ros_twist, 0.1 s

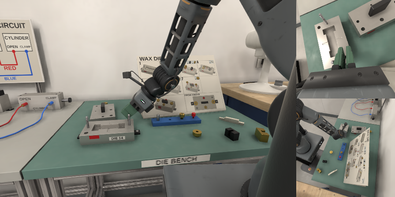R 406 303 69, 5 73 -68, 100 -7 0, 8. Base. Camera -90 234 276, 95 -2 -30, -2 -100 -1

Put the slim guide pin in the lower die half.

twist: {linear: {x: -0.001, y: 0.000, z: -0.026}, angular: {x: 0.00, y: 0.00, z: 0.00}}
gripper: {position: 0.000}
cmd_vel: {linear: {x: 0.000, y: 0.000}, angular: {z: 0.00}}
